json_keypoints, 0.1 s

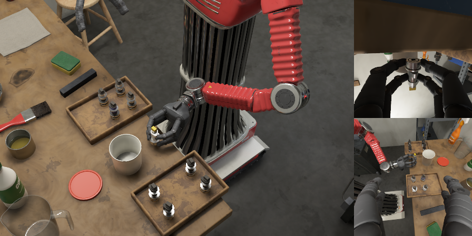R 463 -48 303, 6 73 -68, 100 -8 0, 126, tips 18 -74 147, 18 74 147, -18 74 147, -18 -74 147. L 502 272 53, 96 27 -2, -27 96 0, 24, tips 19 20 146, 18 -20 146, -18 -14 145, -18 14 146. Camera 918 908 1200, -37 -46 -81, -79 61 1
{"right": {"points": [455.8, -135.7, 383.9, 389.8, -41.9, 302.8, 535.4, -53.3, 302.6], "thumb": [18.4, -73.8, 146.7], "index": [18.4, 73.6, 146.7], "middle": [-18.4, 73.6, 146.7], "ring": [-18.4, -73.6, 146.7]}, "left": {"points": [386.6, 239.4, 54.7, 496.2, 292.8, 52.8, 508.0, 250.7, 52.9], "thumb": [18.7, 20.2, 146.3], "index": [18.4, -19.5, 146.3], "middle": [-18.4, -13.6, 145.5], "ring": [-18.4, 13.9, 145.5]}}

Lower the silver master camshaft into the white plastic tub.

{"right": {"points": [455.5, -135.6, 383.9, 389.6, -41.8, 302.7, 535.2, -53.2, 302.7]}, "left": {"points": [385.9, 239.8, 52.3, 497.6, 285.9, 49.3, 505.3, 258.2, 49.5], "thumb": [18.5, 7.0, 141.4], "index": [18.4, -1.3, 139.5], "middle": [-18.4, 0.2, 139.7], "ring": [-18.4, 3.0, 141.5]}}
